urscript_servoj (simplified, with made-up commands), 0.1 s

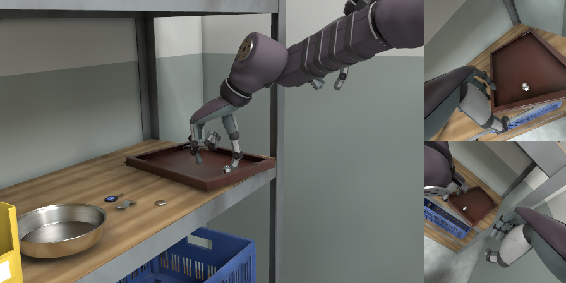R joints -60 6 -19 101 -41 61 51, 521 -49 205, 0 0 -100, 100 0 0, 29, tips 15 20 139, 21 64 140, 4 64 140, -12 66 136, -27 68 121. L joints -17 22 -1 96 -47 38 44, 684 167 57, 0 0 -100, -100 -5 0, 44, tips 15 -1 138, 15 -85 139, 7 -35 80, -9 -32 70, -22 -31 63. Torso joints 371. Camera 179 945 341, 53 -81 -25, -84 -55 -2
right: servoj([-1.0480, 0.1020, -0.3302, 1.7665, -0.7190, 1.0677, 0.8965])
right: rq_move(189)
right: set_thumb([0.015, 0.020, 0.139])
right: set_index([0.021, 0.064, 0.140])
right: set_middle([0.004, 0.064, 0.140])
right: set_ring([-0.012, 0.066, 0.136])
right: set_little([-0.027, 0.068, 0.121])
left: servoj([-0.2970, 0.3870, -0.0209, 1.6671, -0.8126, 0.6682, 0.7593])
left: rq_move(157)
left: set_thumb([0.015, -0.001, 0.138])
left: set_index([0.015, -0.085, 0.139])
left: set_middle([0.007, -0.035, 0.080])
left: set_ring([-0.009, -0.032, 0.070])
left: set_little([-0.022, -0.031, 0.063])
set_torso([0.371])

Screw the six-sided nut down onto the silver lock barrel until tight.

right: rq_move(188)
right: set_thumb([0.015, 0.019, 0.139])
right: set_ring([-0.013, 0.066, 0.136])
right: set_little([-0.027, 0.069, 0.121])
left: servoj([-0.2887, 0.4026, -0.0657, 1.6289, -0.8298, 0.6947, 0.8254])
left: rq_move(191)
left: set_thumb([0.015, -0.011, 0.122])
left: set_index([0.015, -0.073, 0.123])
left: set_middle([0.007, -0.034, 0.081])
left: set_ring([-0.009, -0.033, 0.069])
